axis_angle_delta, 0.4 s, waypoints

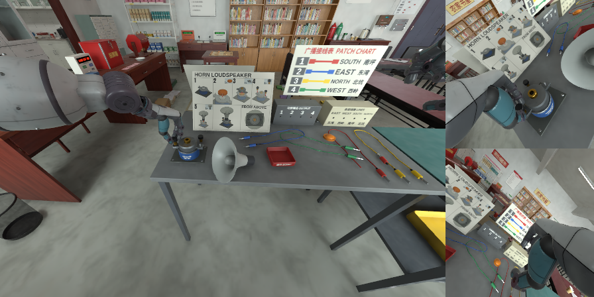R 662 -395 1143, 40 -13 -91, 91 12 39, 40, tips 22 17 145, 22 99 147, 9 54 93. L 713 283 897, 0 1 -100, -94 35 1, 15, tips 21 -40 153, 31 -76 155, 6 -75 154. Base. Camera 252 12 1273, 74 11 -66, 14 -99 0

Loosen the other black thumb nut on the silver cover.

right position: -0.1 0.0 0.1; rotation: 0.13 -0.99 -0.04 0.1; gripper: 4.0; thumb: -0.1 0.0 0.0; index: -0.1 0.0 -0.1; middle: 0.0 0.0 0.1
left position: 0.0 -0.1 0.0; rotation: 0.01 -0.01 1.00 37.2; gripper: 0.0; thumb: 0.8 -3.2 -1.3; index: -0.1 2.4 -1.0; middle: 0.1 1.0 -0.4
